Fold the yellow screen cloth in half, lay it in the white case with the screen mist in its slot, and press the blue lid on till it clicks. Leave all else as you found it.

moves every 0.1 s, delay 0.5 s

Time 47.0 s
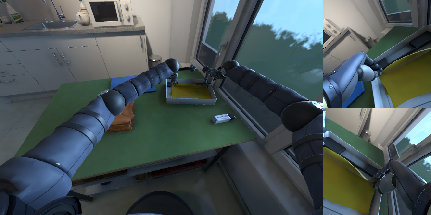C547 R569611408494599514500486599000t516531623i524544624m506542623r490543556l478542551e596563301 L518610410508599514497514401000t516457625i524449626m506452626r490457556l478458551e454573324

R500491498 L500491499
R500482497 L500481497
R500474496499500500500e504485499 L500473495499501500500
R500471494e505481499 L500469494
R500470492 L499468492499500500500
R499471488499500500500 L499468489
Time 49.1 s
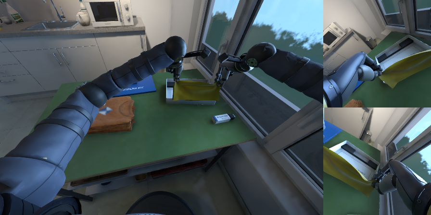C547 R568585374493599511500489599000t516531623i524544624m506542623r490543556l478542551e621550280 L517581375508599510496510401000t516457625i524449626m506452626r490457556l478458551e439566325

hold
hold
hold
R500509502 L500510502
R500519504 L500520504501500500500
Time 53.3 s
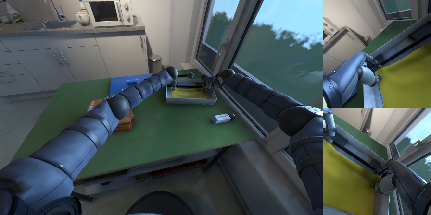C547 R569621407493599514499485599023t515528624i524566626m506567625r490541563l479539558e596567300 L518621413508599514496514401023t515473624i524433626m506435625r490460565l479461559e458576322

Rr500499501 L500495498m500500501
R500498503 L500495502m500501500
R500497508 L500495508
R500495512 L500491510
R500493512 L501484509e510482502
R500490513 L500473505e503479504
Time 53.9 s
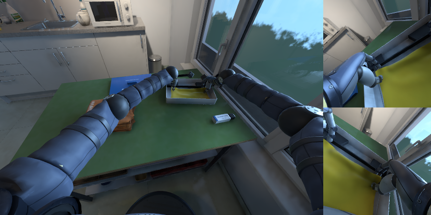C547 R569621407493599514499485599022t515528624i523566625m506566626r490541565l478539559e596567300 L518620412508599514496514401023t515472624i523434625m507434625r490460566l478461560e457576322

R500486513 L499462499e494481505
R500479510 L497458490e483485506
R500468504 L492459482
R500458494 L488468479500503502500
R500455483 L487483480500508506500
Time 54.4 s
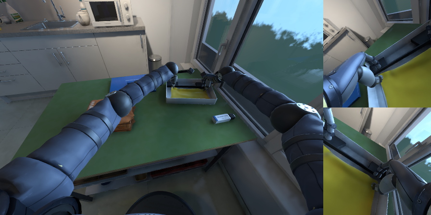C547 R569619412493599514499486599022t515528624i523566625m506566626r490540566l478539559e589567304 L518614416507599514496514401023t515472624i523434625m507435625r490460566l478461560e461569323

R499463471499501500500e539478482 L484494478500512509500
R498478458498502499500e543482476 L478498472500514511500
R497489449497502499500e543487471 L473498468500515511500
R496494446496502500500 L472498466500515511500
R497497446496503500500 L472498465499515511500
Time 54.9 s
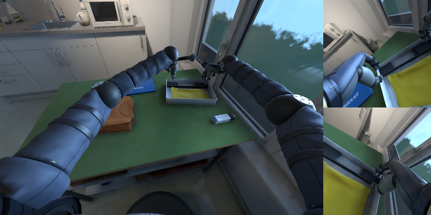C547 R569603414493599515499485599022t515528624i523566625m506566626r490540566l478539559e592558303 L515595409506599514492515401022t515472624i523434625m507435625r490460566l478461560e448565326

R497498447496503499500 L472499465499515512500e462496492
R496497447496502499500 L471499465500515512500e462495490
R496497446496502499500 L471498465500515511500e465495489
R496497446496502499500 L475498469499513510500e469494489
R496497447497502499500 L481499476499510508500
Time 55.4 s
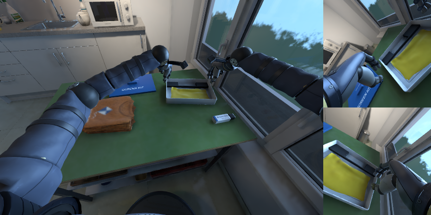C547 R568593390495599511503489599022t515528624i523566625m506566626r490540566l478539559e613552289 L502593393490598516464512407022t515472624i523434625m507435625r490460566l478461560e427566324

R497497447497502500500 L488500485499507505500
R497498447496502500500e514494475 L495500494
R497498448496502499500
R497497450496503499500
R497498458496502499500
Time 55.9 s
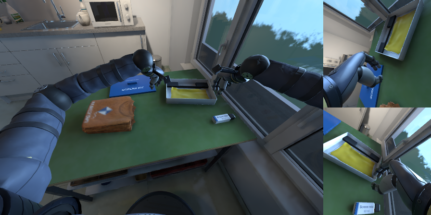C547 R567591361498600507508493599022t515528624i523566625m506566626r490540566l478539559e625550274 L487592376475595521440502420022t515472624i523434625m507435625r490460566l478461560e409563318

R497498469497501500500
R498499481498501500500
hold
hold
hold
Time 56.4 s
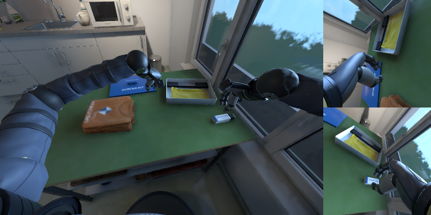C547 R566590335499600503512497599022t515528624i523566625m506566626r490540566l478539559e630548264 L485592373474594522437500422022t515472624i523434625m507435625r490460566l478461560e408563317

B500500497
B500500488
B500500475
R501500499 B500500462
R502500499 L502499500 B500500451
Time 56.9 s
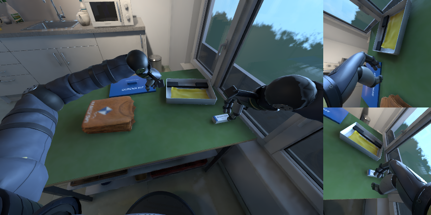C547 R565589326500600500513500599022t515528624i523566625m506566626r490540566l478539559e632548260 L485592373474594521437500422022t515472624i523434625m507435625r490460566l478461560e408563317

B500500442
R501500499 L501500499 B500500434
L501500499 B500500428
B500500425
B500500424
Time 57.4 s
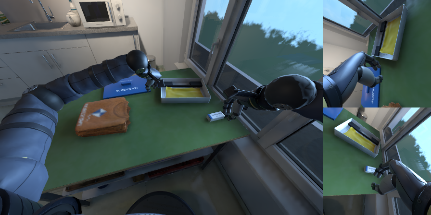C547 R565589326500600500513500599022t515528624i523566625m506566626r490540566l478539559e633548257 L485592373474594521437500422022t515472624i523434625m507435625r490460566l478461560e410563319

B500500424
B500500427
B500500433
B500500440
B500500449
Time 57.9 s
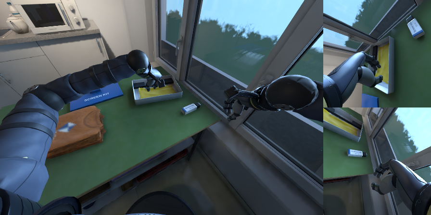C547 R565589326500600500513500599022t515528624i523566625m506566626r490540566l478539559e633548256 L485592373474594521437500422022t515472624i523434625m507435625r490460566l478461560e411563320

L499500500 B500500460
B500500473
R499500501 L498500500 B500500486
R498500501 L497500500
hold
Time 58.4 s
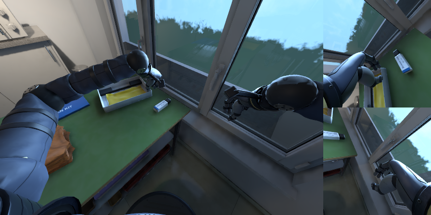C547 R565589326500600500513500599022t515528624i523566625m506566626r490540566l478539559e633548258 L485592373474594521437500422022t515472624i523434625m507435625r490460566l478461560e410563319

hold
hold
hold
Lt500502501i500497500m500499500
Lt500516503i501480500m500489501r500500506l501500501
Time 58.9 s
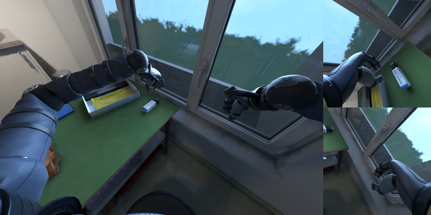C547 R565589326500600500513500599022t515528624i523566625m506566626r490540566l478539559e632548260 L485592373474594521437500422022t515472624i523434625m507435625r490460566l478461560e408563317

Lt500538499i500457494m500467499r498493527l501501514
Lt500553487i498451488m498453492r495456547l497480540
Lt498545483i497461484m497452484r498422535l492438538
Lt497528484r500426512l489417508
Lt500512490i499488492m499486492r499457494l492439487
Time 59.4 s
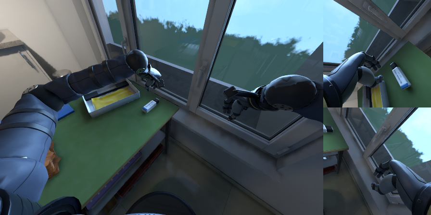C547 R565589326500600500513500599022t515528624i523566625m506566626r490540566l478539559e632548260 L485592373474594521437500422025t515474624i524432626m507434625r490460566l479461560e408563317

Lm500493495r500485494l499474483
Lr499489494l501491491
L500506500t501496504i500505504m500503503r499498501l503500500
L499517499i500506505m500504504
L497529499t500495504m500504504
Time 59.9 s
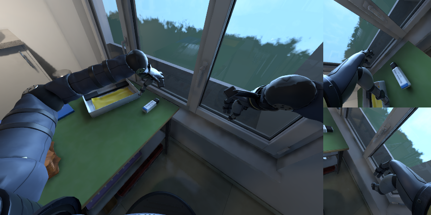C547 R565589326500600500513500599022t515528624i523566625m506566626r490540566l478539559e632548260 L485592373474594521437500422096t513534610i521375610m504375612r488383612l470391598e408563317

L497538499500499500500i500502501m500501500
L497538499t500499501m500501501
L498529499t500499500i500502501
L499517500t500496502i500504502m500502501
L500507500t500501500i500499500m500501500
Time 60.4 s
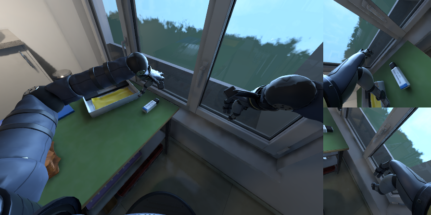C547 R565589326500600500513500599022t515528624i523566625m506566626r490540566l478539559e632548260 L484597373474594521437500422096t515533610i521375612m504374612r487374609l471379588e407567316

Lt500500501i500498499
Lt500497502i500499500m500501501
Lt500501499i500499499m500499500
L500505500i500499500
L500514500
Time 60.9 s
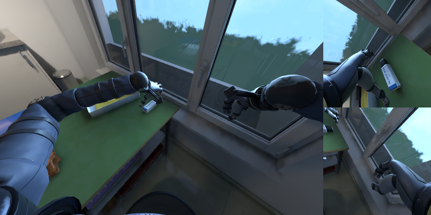C547 R565589326500600500513500599022t515528624i523566625m506566626r490540566l478539559e632548260 L483612373473594521438500422096t515529613i521379613m504376613r487375610l471380589e406573314

L499519500
L499519500e499505498
L500517500
L500514500
L500510499
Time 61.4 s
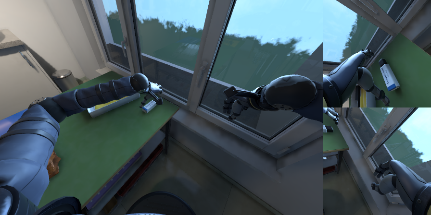C547 R565589326500600500513500599022t515528624i523566625m506566626r490540566l478539559e632548260 L483615373473594521438500422096t515530612i521376612m504376613r487375610l471380589e406574314

hold
hold
hold
hold
Lt500496502i500506504m500504503r500505504l501502503
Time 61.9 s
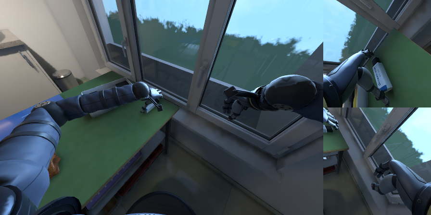C547 R565589326500600500513500599022t515528624i523566625m506566626r490540566l478539559e632548260 L483623372473594521438500422096t515531612i521376612m504376613r487375610l471380589e406577313

Lt500491506i500514509m500512508r500513509l501509509
Lt500489507i500514509m500512509r500513509l501510509
Li500512507m500512507r500512507l500512509
Lt500497503i500503501m500499499r500503502l500503502
Lt501491503i500509502m500500497
Lt501478507i499514504m500503499
Lt501475507i499516505m500506501
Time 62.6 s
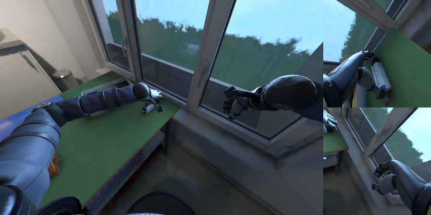C547 R565589326500600500513500599022t515528624i523566625m506566626r490540566l478539559e632548260 L483623372473594521438500422096t515525616i521384618m504383619r487383616l472386595e406577313

Lt500477506i499521507m500511504r500502501l499499499
Lt500472506i500524508m500513505r500506502l499503502
Lt500471506i500524508m500512504r500506502
Li500525507
hold
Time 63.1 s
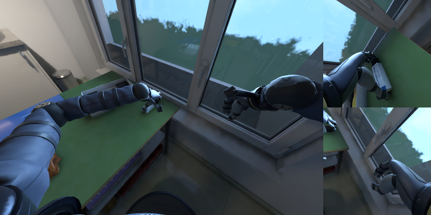C547 R565589326500600500513500599022t515528624i523566625m506566626r490540566l478539559e632548260 L483623372474594521438500422096t515519619i521387620m504388620r487389620l473394601e406577313

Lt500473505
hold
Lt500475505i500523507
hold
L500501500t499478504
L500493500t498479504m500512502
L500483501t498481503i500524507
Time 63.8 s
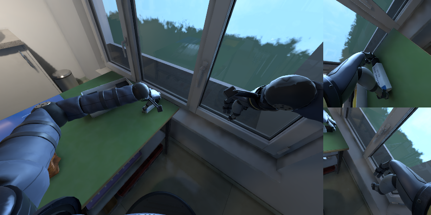C547 R565589326500600500513500599022t515528624i523566625m506566626r490540566l478539559e632548261 L483623373474594522438501422096t515518620i521385620m504388623r487395622l472398603e405577313

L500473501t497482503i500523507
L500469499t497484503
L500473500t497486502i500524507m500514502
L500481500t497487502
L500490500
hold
